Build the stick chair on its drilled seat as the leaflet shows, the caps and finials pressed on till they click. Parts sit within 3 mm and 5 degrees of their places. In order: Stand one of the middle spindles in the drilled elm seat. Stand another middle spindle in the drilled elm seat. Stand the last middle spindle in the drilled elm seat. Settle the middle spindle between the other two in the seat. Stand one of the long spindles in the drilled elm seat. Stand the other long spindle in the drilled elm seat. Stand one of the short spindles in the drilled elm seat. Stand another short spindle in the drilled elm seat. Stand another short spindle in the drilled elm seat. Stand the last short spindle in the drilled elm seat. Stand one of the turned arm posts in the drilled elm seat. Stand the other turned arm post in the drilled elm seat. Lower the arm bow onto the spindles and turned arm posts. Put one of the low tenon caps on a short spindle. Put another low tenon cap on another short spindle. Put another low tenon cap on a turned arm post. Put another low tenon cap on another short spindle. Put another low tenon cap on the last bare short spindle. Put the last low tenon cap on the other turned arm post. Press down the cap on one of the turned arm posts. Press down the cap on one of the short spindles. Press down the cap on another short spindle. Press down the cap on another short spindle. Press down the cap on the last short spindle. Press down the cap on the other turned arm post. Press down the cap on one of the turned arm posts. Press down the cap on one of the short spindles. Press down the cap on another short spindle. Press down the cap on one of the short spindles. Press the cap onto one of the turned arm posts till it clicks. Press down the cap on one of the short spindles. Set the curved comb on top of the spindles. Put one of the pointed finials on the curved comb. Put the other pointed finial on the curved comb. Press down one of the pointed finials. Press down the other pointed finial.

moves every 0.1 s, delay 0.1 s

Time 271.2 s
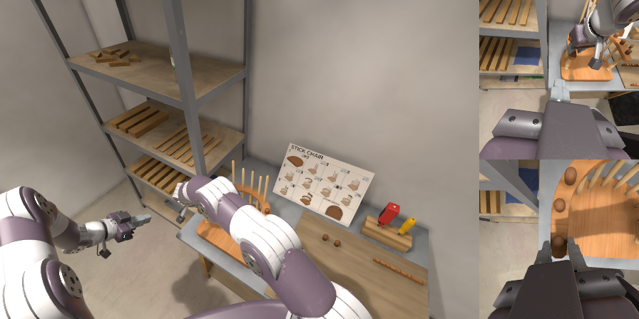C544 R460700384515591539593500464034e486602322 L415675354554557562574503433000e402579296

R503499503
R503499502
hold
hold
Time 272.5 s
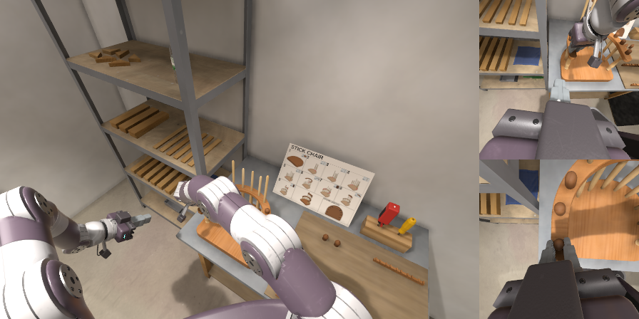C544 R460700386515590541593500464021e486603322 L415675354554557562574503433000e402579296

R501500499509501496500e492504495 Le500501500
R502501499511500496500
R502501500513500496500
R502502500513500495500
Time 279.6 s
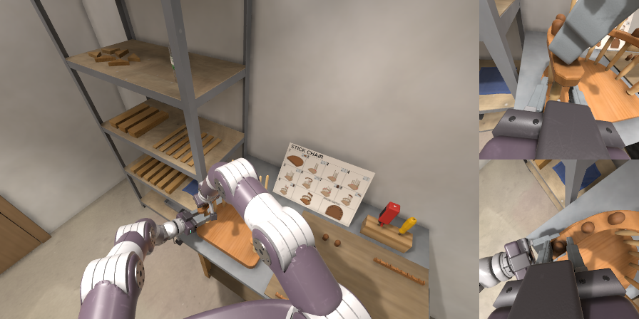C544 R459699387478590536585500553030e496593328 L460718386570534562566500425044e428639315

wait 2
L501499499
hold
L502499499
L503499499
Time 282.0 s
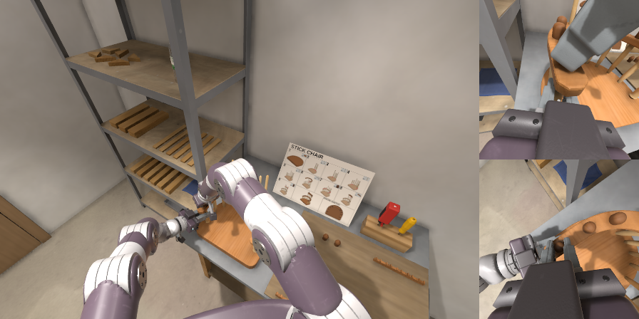C544 R459699387478591536585500553020e496593328 L461718388570534563567500425020e429640315

hold
L501499499
L501500499
R501497499 L501501499
R500496499 L501502499
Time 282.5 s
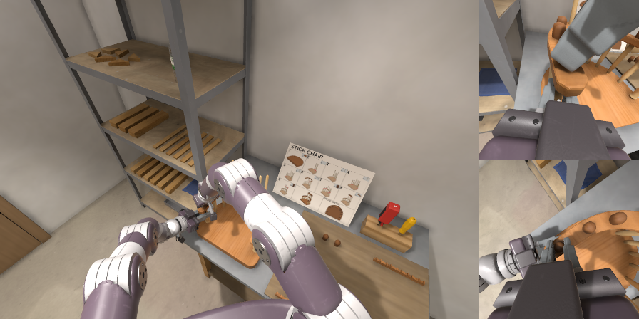C544 R459699387477591536585500553020e496594328 L462718388570534563567500425020e429640315

R500494499
R500492499
R500490500
R500489500
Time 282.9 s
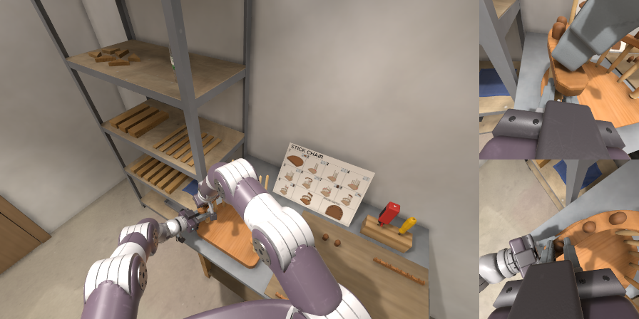C544 R459699387478591536585500553020e496593328 L462718388571533563566500425020e429641315

R500488500
R500488499
hold
hold
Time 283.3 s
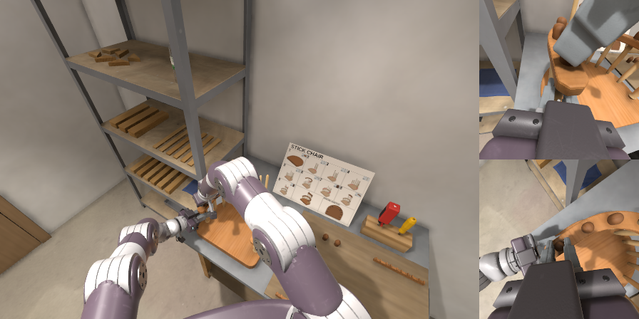C544 R459697387478591536585500553021e496592327 L462718388571533562566499425020e429641315

R500495500
hold
hold
R500495499500500500512 L501503498500500501516
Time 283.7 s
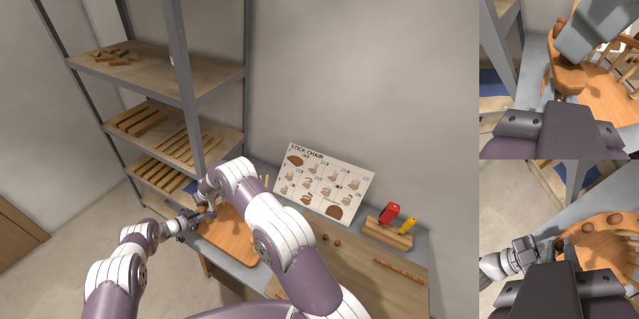C544 R459697387478591536585500553020e496592327 L461718389571533563567499425020e429641315

hold
hold
R502501497500500500500
R502500498
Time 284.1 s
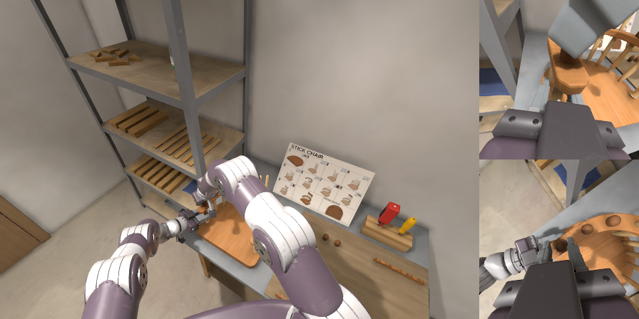C544 R459695387478591536585500553032e497591327 L462719388570534563567500425036e429641315

R504496498 L499497497
R508492500500499500500 L496495495
R521491504500498500500 L491493491
R533492507500496500500 L488492487501499498500
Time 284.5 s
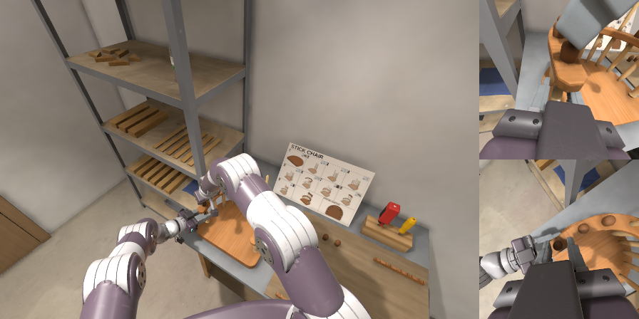C544 R462693388477590536584500554032e498589327 L460718387570534563567500425036e428640315

R540496509500495500500 L489491488504497496500
R541503509500496500500 L493491490507495494500
R531519506500497500500 L497490492509493492500
R518534503500498499500 L498490494510492491500
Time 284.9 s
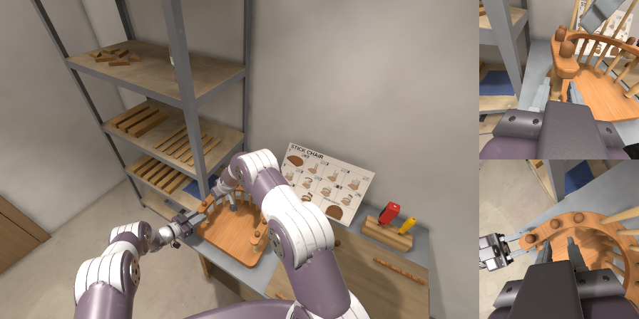C544 R478694392475590534581500559032e508587330 L455714382568524569571500430036e424638314

R507545500 L498492495509493492500
R502551499 L498495496507495494500
R500553498 L500497497
R500550498 L501498498501499499500
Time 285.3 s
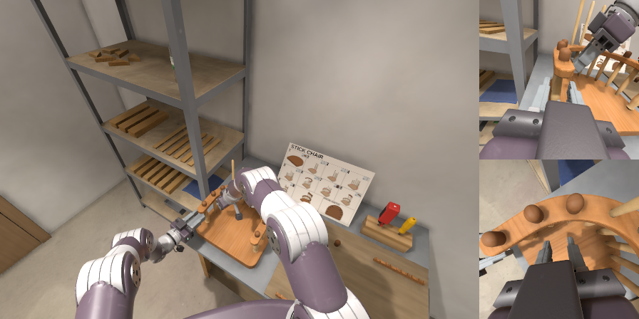C544 R481714392475591533580500560032e511604332 L455712381563509577577500437036e425642311

R500538498
R500525498
R500512499
hold
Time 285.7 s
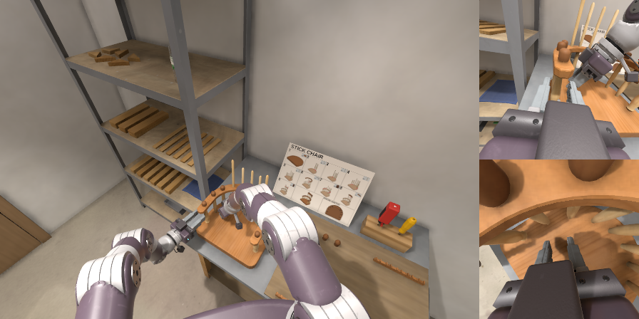C544 R481730392475591533580500560032e511621332 L455712381563509577578500437036e425642311

hold
hold
R500499498500500501468 L501499499500500500464
hold
hold
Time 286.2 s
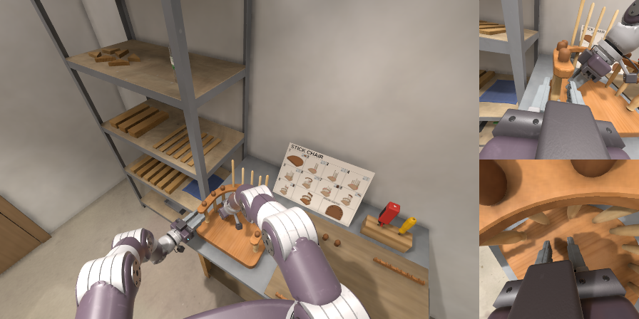C544 R481730392475591534580500560028e511623332 L455712381563509577578500437028e425642311

hold
R500501499 L500498500
R500506499
R501509499 L502498501
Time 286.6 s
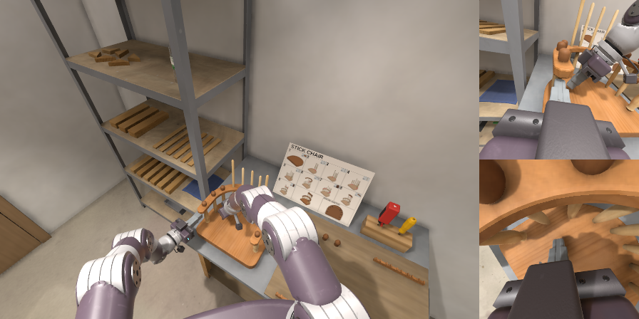C544 R481730392474591534580500560000e511623332 L455712381563509577578500437000e425642311

R501511498 L504497503
R501511498 L505496504
R501509498 L505496504
R501507498 L505497504
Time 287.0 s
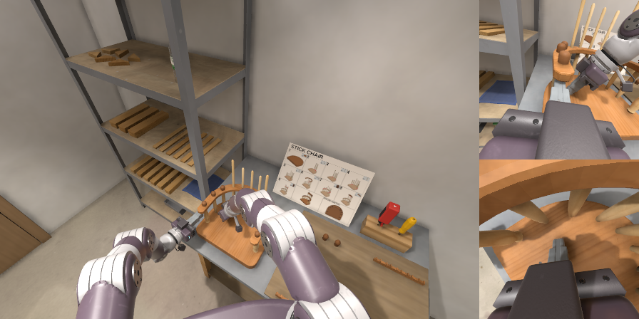C544 R481735392474591533580501560000e511629332 L456711382563509577578500437000e426642312

R501509498 L504499505
R501510498 L503500505
L502500504
L501499502
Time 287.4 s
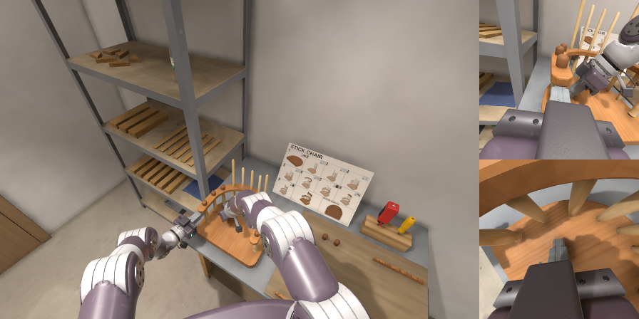C544 R480736394474590534580500560000e511630334 L457710385563509577578500437000e428642314

L501498501
L501497501
L500496501
L500496501
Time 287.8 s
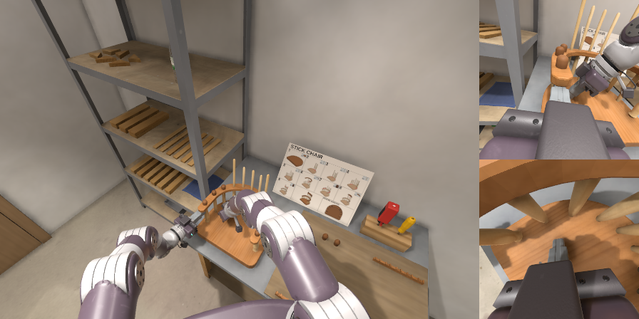C544 R480735393474590534580500560000e511630334 L458709386563509577578500437000e428642314

L500496501
L501496501
L500497501
L500498501
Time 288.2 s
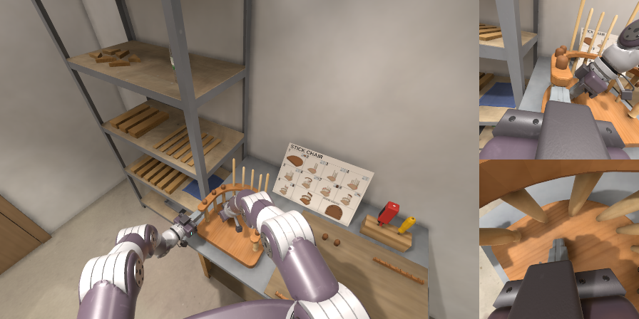C544 R480735393474590534580500560000e511630334 L458708386563509577578500437000e428640315

hold
hold
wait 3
L500500502
hold
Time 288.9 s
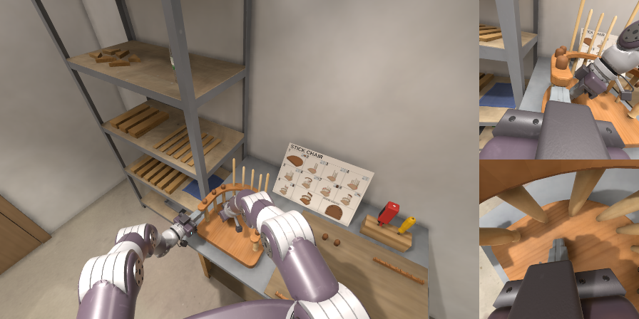C544 R480735393474590534580500560000e511630333 L458707386563509577578500437000e428639315

hold
L500502501
L499504501
L499505500
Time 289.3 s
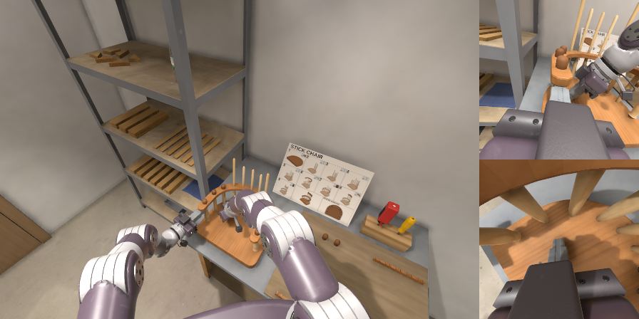C544 R480735393474590534580500560000e511630333 L458708386563509577578500437000e428640314

L500506499
L500504500
L501502501
L502501502
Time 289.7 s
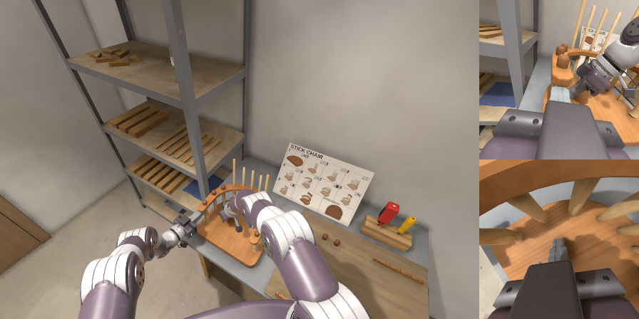C544 R480735393474590534580500560000e511630333 L457710386563509577578500437000e428642314

L502501503
L503501503
L503500503
hold
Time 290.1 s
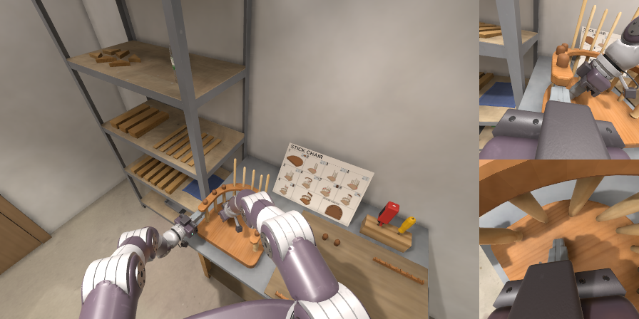C544 R481735394474590534580500560000e511630334 L458710387563508577578500437000e428643314

L502500503
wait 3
L502499503
L502497503
L502496503
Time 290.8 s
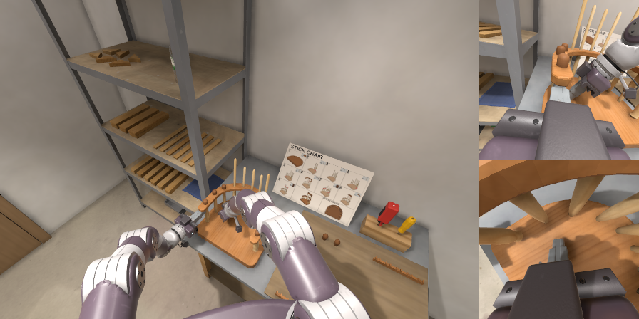C544 R481735394474590534580500560000e511630334 L458710387563509577578500437000e428643314

L502495503
L502495503
L502494503
L502494503
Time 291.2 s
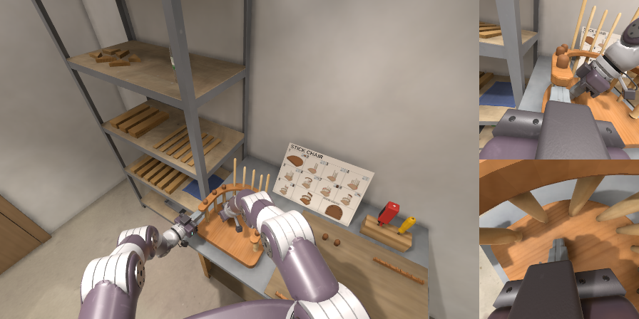C544 R481735393474590534580500560000e511629333 L458709386563509577578500437000e428641314

L502494503
hold
hold
hold
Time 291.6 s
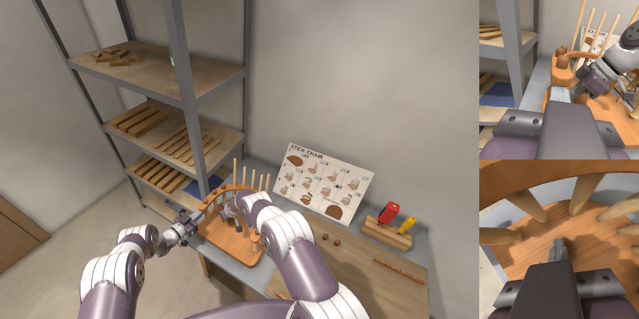C544 R481735393474590534580500560000e511629333 L458708386563509577578499437000e428640314

R501511498 L501499502
R501512498 L501501502
R501513497 L501504502
R501514497 L500506501
R501515497 L500506501
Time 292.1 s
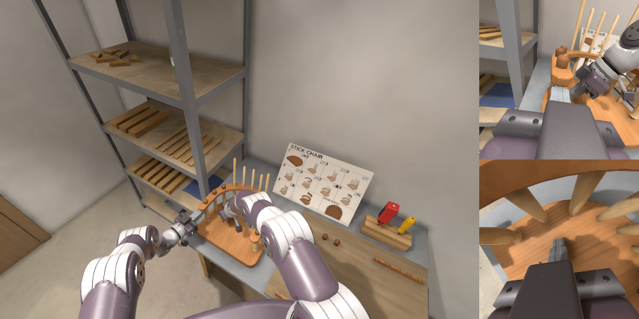C544 R480736394474590535580500560000e511630334 L458709387563508577578500437000e428642315

R501516497 L501504502
L502502504
L503501506
L503501506
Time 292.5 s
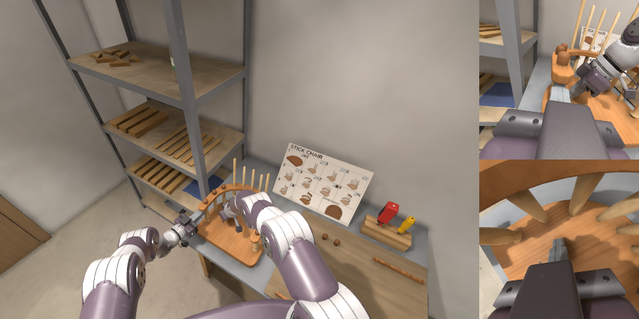C544 R480736394474590535580500560000e511630334 L458710387563508577578500437000e428643315

L504501506
L504499506
R501516497 L504497505
L504494506
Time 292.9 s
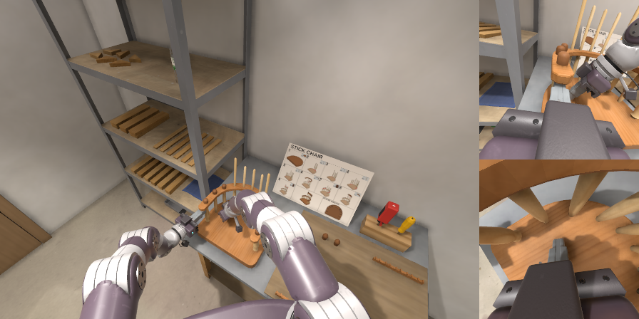C544 R481735394474590535580500560000e511630334 L459710388563509578578500437000e429643315

L503492506
L503493506
L503493506
hold
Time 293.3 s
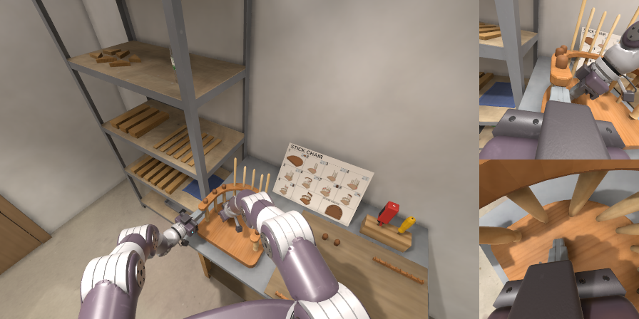C544 R481735394474590535580500560000e511630334 L459708387563509578578499437000e429641315

L503495506
hold
hold
L502498506
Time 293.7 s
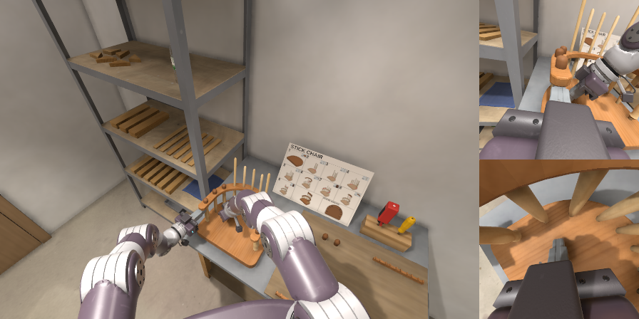C544 R481735394474590535580500560000e511630334 L459708387563509577578499437000e429640315

L502501505
L502504504
L501507503
L501509503
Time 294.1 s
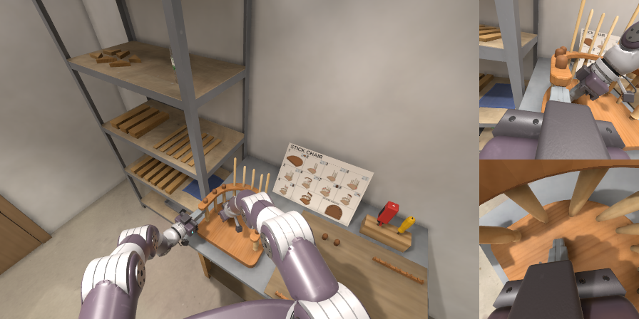C543 R481736394474590535580500560000e511630334 L458708388563508577578500437000e429641316

L502508504
L504505506
L506503507
L507503509
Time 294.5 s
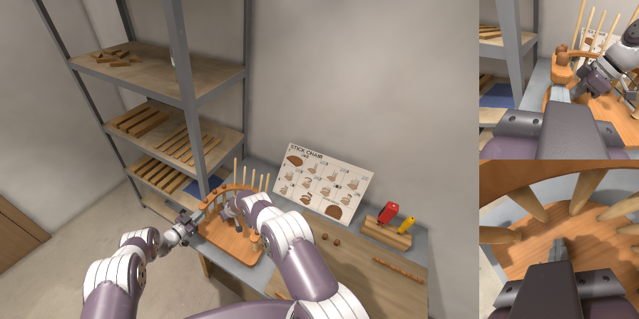C543 R481735395474590535580500560000e511630335 L458710388563507578578500437000e429644315

L508503511
L508503511
R501516496498499500500 L508502510
L507499507
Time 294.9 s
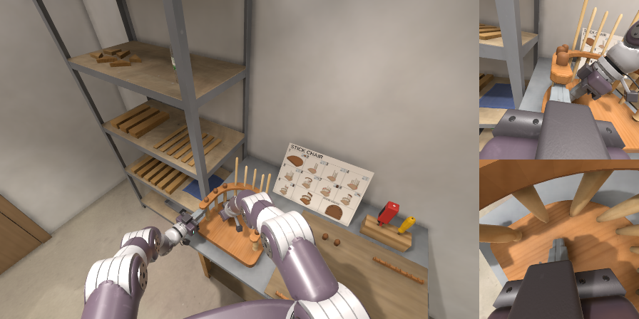C544 R481735395475590536580499560000e512630334 L459710389562507578578500437000e430644315

L507497506
L507494507
L507492508
L507490508
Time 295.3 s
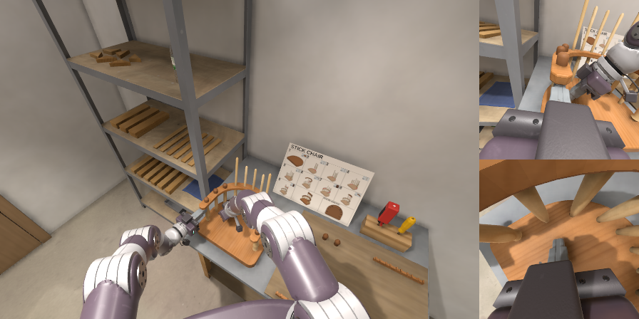C544 R481735395475590536580498560000e512630334 L460709389562509578578499438000e430642315

L507490507
hold
L506494506
hold
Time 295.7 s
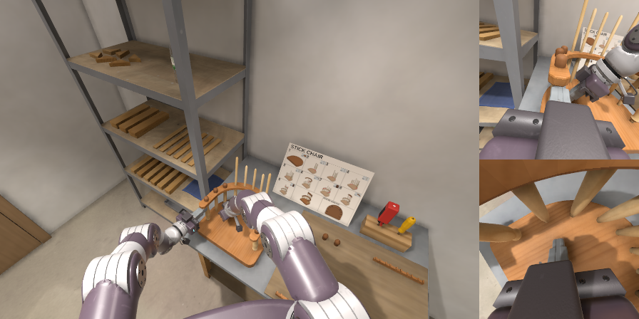C544 R481735395475590536580498560000e512630334 L460708389562510578578499438000e430640315

hold
R501513492497503500538 L504498504
R501509493496507500500 L502501503
R501503493495511500500 L501505500
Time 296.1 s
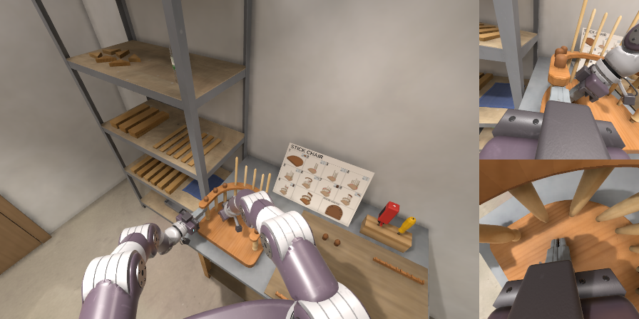C544 R482735395477590536582498557018e511629334 L460708388563509578578500437000e430640315

R499497495496513499500 L499509498
R497491499499511500500 L497509495
R496488498503506502500e496490495 L496506493500501500500e499503499
R497489496505503502500 L495501491
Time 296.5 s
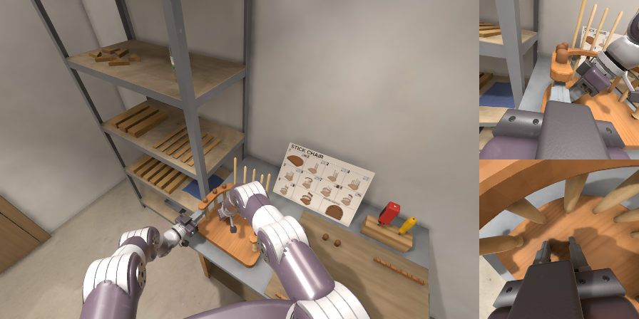C544 R481734392482591536590500543038e507623336 L459711386563508577578500437000e429643312

R497490495506502503500 L493500489500502500500
R495492494508500504500 L491500490501506500500
R493492494510498504500 L490499493501509499500
R493493492510498505500 L489500493501510499500
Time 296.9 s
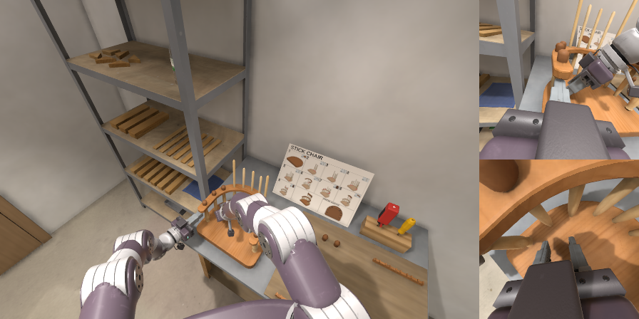C544 R478731391479586547591500542038e508626327 L455713383568507573573500432000e425646312

R492491492512498506500e514524462 L489500493501509499500
R490490491514497507500e508515472 L491500493501508499500e491518490
R487491490515496508500e502507484 L495499495501506500500e496513492
R486492490516497509500e498505491 Le499506496
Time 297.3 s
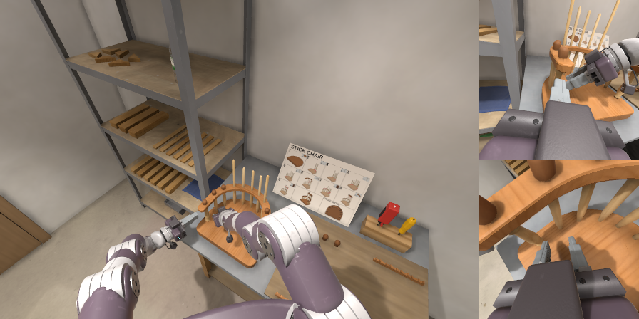C544 R474725388469573561589500545038e513632312 L450712380577505563563500423000e420652308

R488493490516497509500e497507494
R488493490516496509500e497510495
R488494490515496509500e496514496
R489496489514497509500e496517497
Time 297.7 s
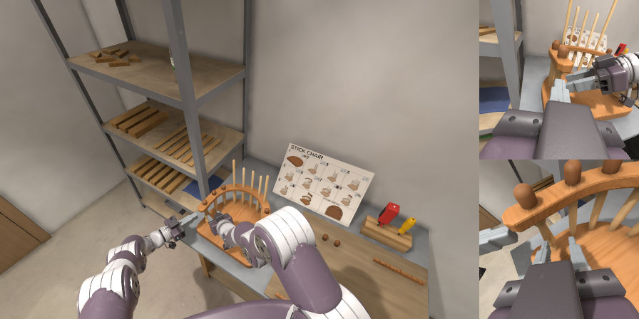C544 R467722385458551575587500549038e511634308 L450712380578505563563500422000e419653307

R492497491512498507500e496516498 Le501502498
R495498493509498505500e497513499
R498499495505499503500
hold
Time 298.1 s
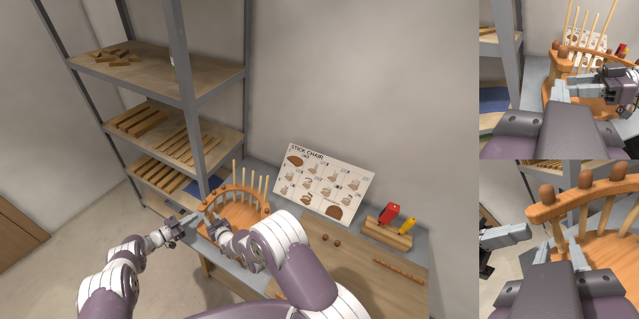C544 R464720382452536580586500552038e510639307 L450712380578505563563500422000e419652307

hold
hold
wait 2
L501498497
hold
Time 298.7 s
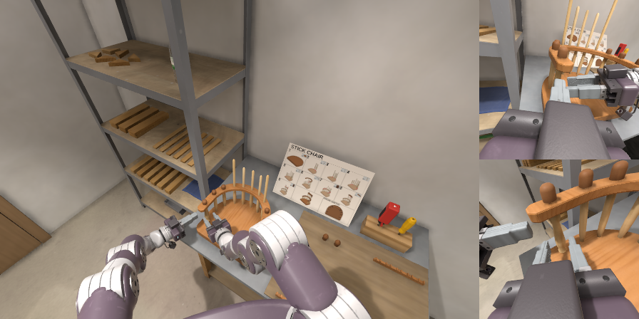C544 R464720382451534580585500552038e510640307 L450712380578505563563500422000e419652307

hold
L502499499
hold
R500499500
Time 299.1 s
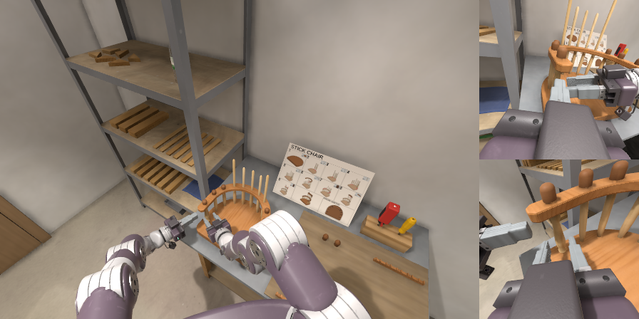C544 R464720382451534580585500552038e510640307 L450711380578505563563500422000e419651307

R498500504 L501498499
R496500508e496503508 L500496499
R494501510e494503511 L500496499
R492501512e494504511 L501496499e499499500
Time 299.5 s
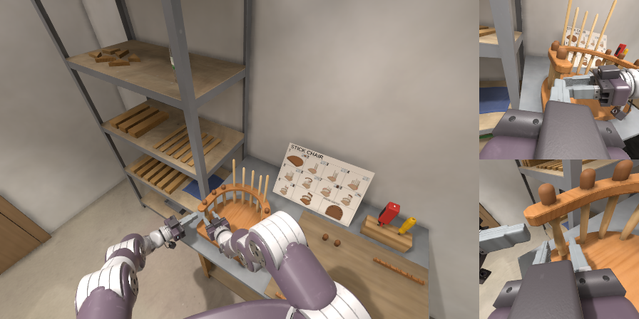C544 R462720384451534580585500552038e509641308 L450711380578505563563500422000e419651308

R493501511e495504510
R495499509e496503508 Le500500499
hold
R500499500
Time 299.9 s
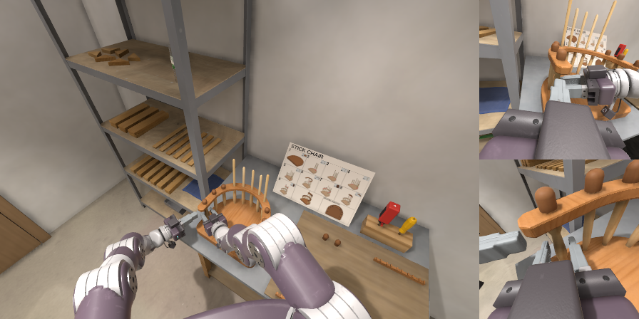C544 R459720389451534580585500552038e507642312 L450710380578505563563500422000e419649308

hold
R501499499
R501499499500500500462
hold
R501499500
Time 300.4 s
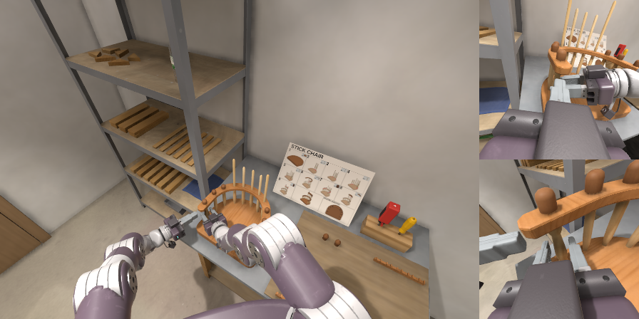C544 R459720389451534580585500552024e506642312 L450710380578505563563500422000e419649308

hold
hold
L504499501
L507499504
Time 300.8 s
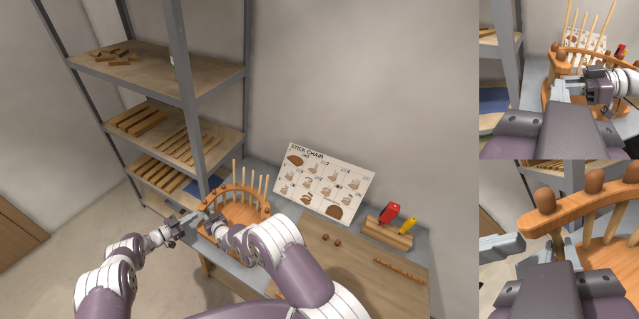C544 R459720390451534580585500552023e506642313 L450710380578505563563500422000e419649308

R501499499 L509498506
L510498506
R501501499 L507499504
R501502499 L504499502
